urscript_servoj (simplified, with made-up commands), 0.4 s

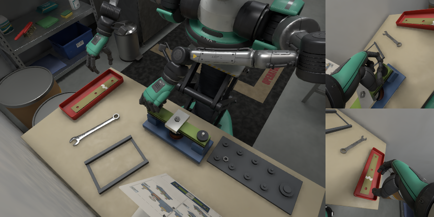R joints 116 103 -105 140 -119 70 -127, 402 -338 954, 0 1 -100, 98 -20 -1, 54, tips 15 12 125, 24 81 125, 7 81 125, -10 40 66, -22 39 60. L joints 125 29 -113 121 68 -58 78, 444 -21 954, -1 1 -100, -92 40 1, 1, tips 15 -34 106, 27 -56 108, 7 -43 67, -10 -40 59, -21 -40 54. Torso joints 225. Base. Camera 772 282 1542, -46 -38 -80, -60 80 -3
right: servoj([2.0266, 1.7900, -1.8291, 2.4403, -2.0697, 1.2296, -2.2150])
right: rq_move(111)
right: set_thumb([0.015, 0.012, 0.125])
right: set_index([0.024, 0.081, 0.125])
right: set_middle([0.007, 0.081, 0.125])
right: set_ring([-0.010, 0.040, 0.066])
right: set_little([-0.022, 0.039, 0.060])
left: servoj([2.1849, 0.5087, -1.9794, 2.1147, 1.1783, -1.0048, 1.3673])
left: rq_move(252)
left: set_thumb([0.015, -0.034, 0.106])
left: set_index([0.027, -0.056, 0.108])
left: set_middle([0.007, -0.043, 0.067])
left: set_ring([-0.010, -0.040, 0.059])
left: set_little([-0.021, -0.040, 0.054])
set_torso([0.225])
set_base([0.000, 0.000, 0.0000])

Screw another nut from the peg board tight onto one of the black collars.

right: servoj([2.0280, 1.7910, -1.8270, 2.4417, -2.0679, 1.2323, -2.2158])
right: rq_move(112)
right: set_thumb([0.015, 0.013, 0.125])
right: set_index([0.023, 0.081, 0.125])
right: set_ring([-0.010, 0.040, 0.065])
right: set_little([-0.021, 0.039, 0.059])
left: servoj([2.1146, 0.6288, -1.9587, 1.9966, 1.6303, -0.6905, 0.2886])
left: rq_move(255)
left: set_thumb([0.021, -0.046, 0.099])
left: set_index([0.020, -0.046, 0.100])
left: set_middle([0.007, -0.045, 0.063])
left: set_ring([-0.010, -0.041, 0.057])
left: set_little([-0.021, -0.040, 0.052])
set_base([0.000, 0.000, -0.0001])
